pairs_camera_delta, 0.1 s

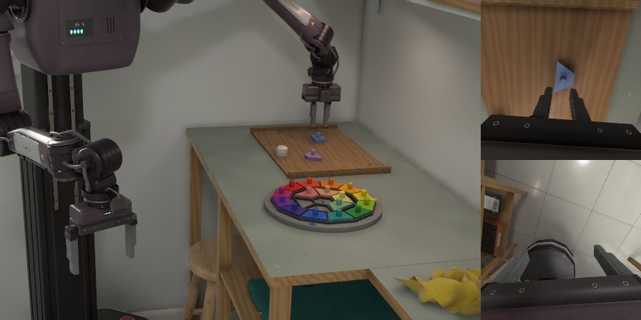R -270 195 1407, -3 94 33, -79 18 -59, 110. L 244 -115 2225, -3 95 33, 98 -3 18, 29. Base. Camera 1465, 3 -94 -33

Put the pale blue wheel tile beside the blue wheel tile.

R: position x=+0 y=+0 z=+0 rotation rx=+0.0 ry=+0.0 rz=-0.1 | L: position x=+0 y=+4 z=+14 rotation rx=+0.0 ry=+0.2 rz=+0.1 | base forward=+0 left=+0 turn_left=+0.0
